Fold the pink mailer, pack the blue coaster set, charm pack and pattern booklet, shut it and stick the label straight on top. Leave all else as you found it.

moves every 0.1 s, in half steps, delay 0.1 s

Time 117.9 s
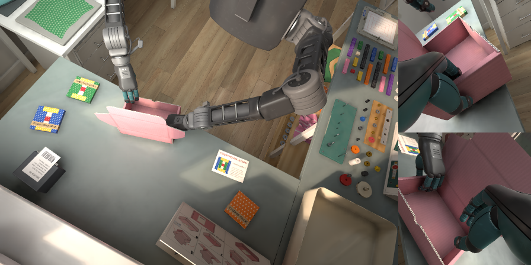C569 R462720371502600491527491404029t515525624i521569625m504569625r487570621e444681487 L507746343501600499597499476004t517462623i522444623m505443623r487444621e594635330

R418486562495514497500 L519500433500520498500
R415488558495514497500 L518500431500520500500t501474488i498516493m500507497
R409490557496514499500 L515502433500520500500
R409494553494514499500 L513504438500520500500
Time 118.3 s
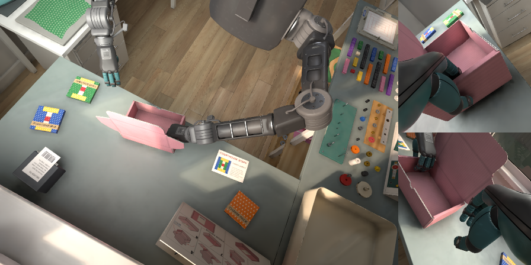C569 R444716385503599487516487402029t515525624i521569625m504569625r487570621e446665503 L510745330502600500593498462004t517462623i522443624m505443623r487444621e607650324

R438498535496510499500 L511512450498516500500
R478500513 L509522466498512500500
L504528483
L501528494
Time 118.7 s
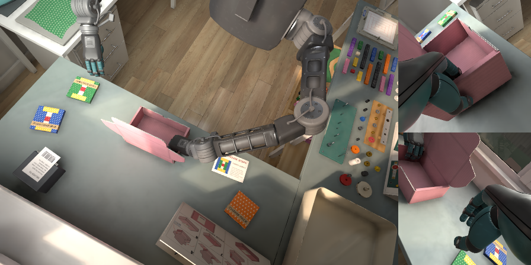C569 R431715392502599484509484402029t515525624i521569625m504569625r487570621e448655509 L512747320501600499587498451004t517462623i522444624m504444624r487444621e609658323

L498518500
L500508500
hold
hold
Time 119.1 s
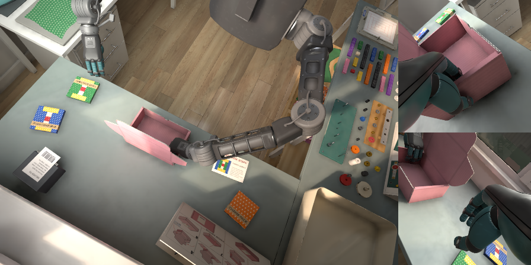C569 R431715392502599484509484402029t515525624i521569625m504569625r487570621e448655509 L512750319501600499587499450003t517463623i522444623m504444623r487445621e609661324

hold
Lt500474488m500507496r501503499
R498500498
R497500496
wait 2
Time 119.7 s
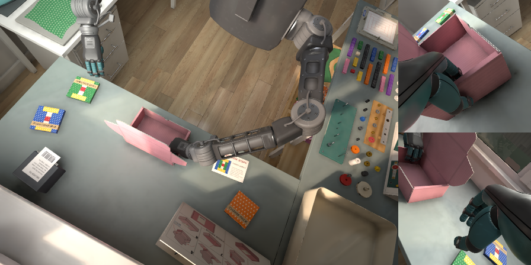C569 R430715392502599484509484402029t515525624i521569625m504569625r487570621e448656508 L512750319501600499587499450003t517463623i522444623m504445623r488445621e609661324

L500500500
hold
Lt499474488i498516492
hold
Lt499475489
R500500500 Lt499488496i498508497m500503499r500501500
Lt500500499i499499500m500499500r500499500
Lt500502499i500497500m500497500r500497500
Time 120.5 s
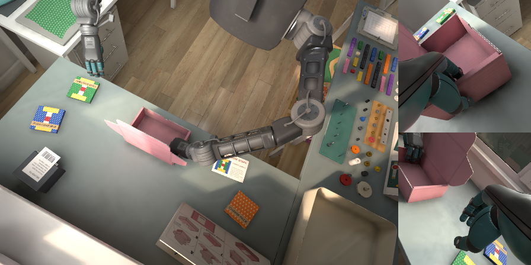C569 R430715392502599484509484402029t515525624i521569625m504569625r487570621e448656508 L512750319501600499587498451004t517464624i523445623m504445623r488445621e609661324

Lt500503500i500495500m500495500r500496500
R500500500 Lt499512500i501487501m500488501r500485500
Lt499513501i499485502m500489502
Lt499509501i498492502m500492502
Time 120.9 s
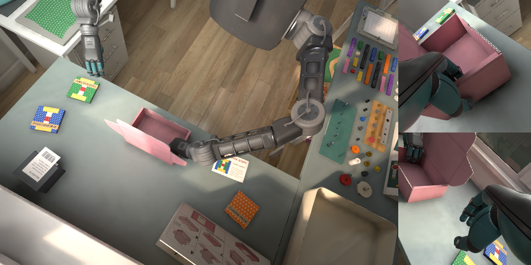C569 R430715392502599484509484402029t515525624i521569625m504569625r487570621e448656508 L512750319501600499587498450016t517469623i523438624m504438623r488438621e609661324

Li498498501m500496501
Lt499500500
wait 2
Lr500499500
Le504512499
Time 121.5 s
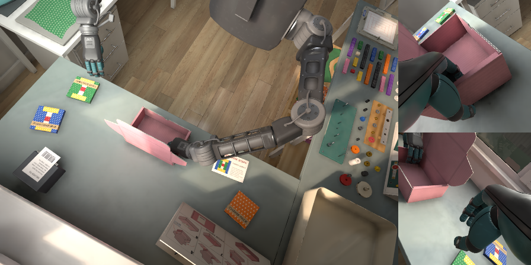C569 R430715392502599484509484402029t515525624i521569625m504569625r487570621e448656508 L512750319501600499587498450033t515477624i521429625m504429625r488429621e609661324

Le514532500
Le518544501
Le519548503
Le517548506
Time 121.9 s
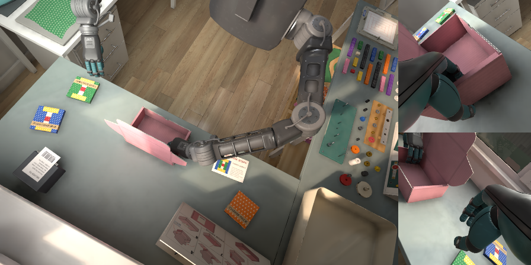C569 R430715392502599484509484402029t515525624i521569625m504569625r487570621e448656508 L512750319501600499587498450033t515477624i521429625m504429625r488428621e611666324

L500500500e515550508
Le512550510
L500500498e512552514
Le508552517
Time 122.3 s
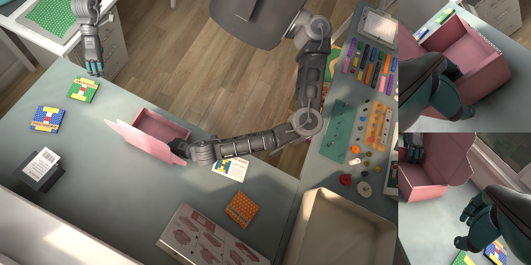C569 R430715392502599484509484402029t515525624i521569625m504569625r487570621e448656508 L512750319502600499587498450033t515477624i521429625m504429625r488428621e615677325

Le505550518
L500500500e505548520
Le501552524
L502500500e498554527
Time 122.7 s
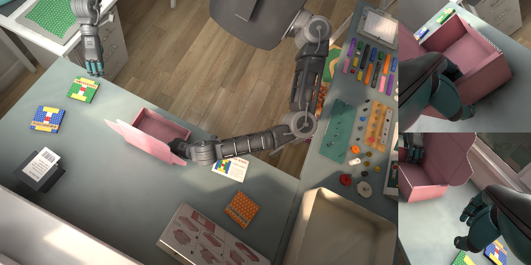C569 R430715392502599484509484402029t515525624i521569625m504569625r487570621e448656508 L512750319501600499587499450033t515477624i521429625m504429625r488428621e616688329

Le494552529
L500500498e490550532
Le487548534
Le485546536
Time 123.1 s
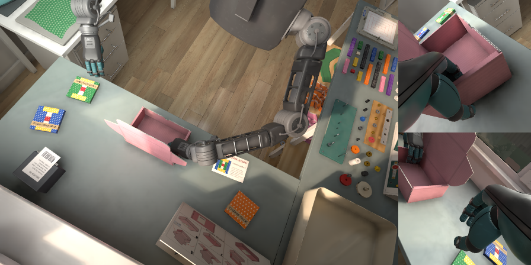C569 R430715392502599484509484402029t515525624i521569625m504569625r487570621e448656508 L512750319501600500587499450033t515477624i521429625m504429625r488428621e615699336

Le481544539
L502502500e478542542
Le474540542
Le470536545
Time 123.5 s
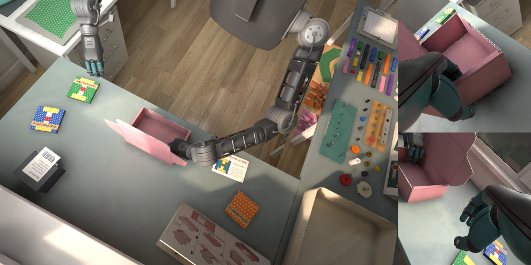C569 R430715392502599484509484402029t515525624i521569625m504569625r487570621e448656508 L512750319501600500587499450033t515477624i521429625m504429625r488428621e611709344

L500500500498498498500e466532545
L500496500498494500500e475524536
L500488500500490500500e492514517
L502466498500486500500e504504501
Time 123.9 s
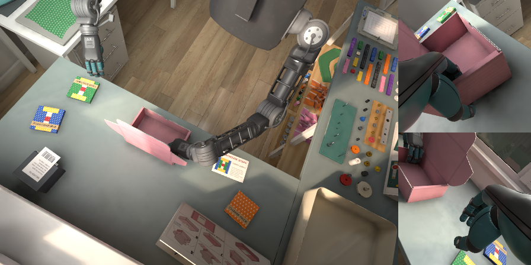C569 R430715392502599484509484402029t515525624i521569625m504569625r487570621e448656508 L512750319501600499587499451033t515477624i521429625m504429625r488428621e605716353

L503440495500486502500e505498495
L508426499500486502500
L512422502500486502500
L525432505500480502500
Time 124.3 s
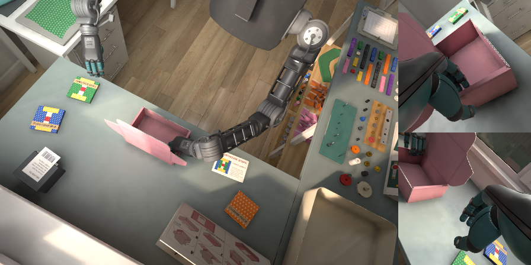C569 R430715392502599484509484402029t515525624i521569625m504569625r487570621e448656508 L513739319500600500592500461033t515477624i521429625m504429625r488428621e606716353

L540450511503470504500
L551464515503464504500
L553466517501464504500
L553464515501464504500
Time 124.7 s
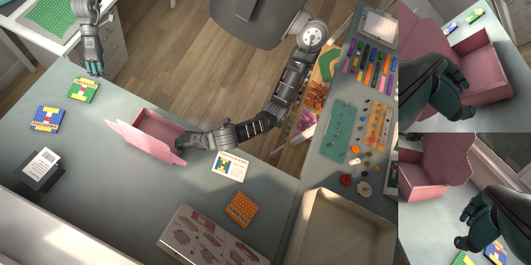C569 R430715392502599484509484402029t515525624i521569625m504569625r487570621e448656508 L521727321498600500598502481033t515477624i521429625m504429625r488428621e613719354

L550464513501464504500
L559474492501464504500
L573490461502462502500
L583500442502462500500e544508514
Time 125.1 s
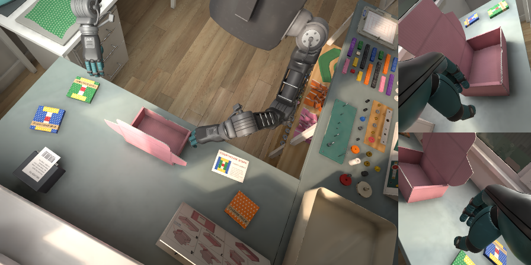C569 R430715392502599484509484402029t515525624i521569625m504569625r487570621e448656508 L533720322494600499599506508033t515477624i521429625m504429625r488428621e623724359

L584500438500464500500e542506514
L585500442500464500500
L587500443500462498500
L589496445500462498500
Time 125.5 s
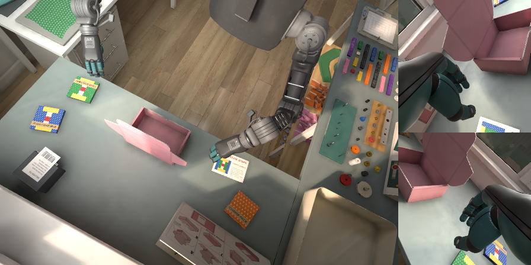C569 R430715392502599484509484402029t515525624i521569625m504569625r487570621e448656508 L551720309494600498593506536033t515477624i521429625m504429625r488428621e633725362

L592490449500462500500
L593486455500462500500e511508521
L593480460500462498500e487514522
L567484474500472498500e484510514
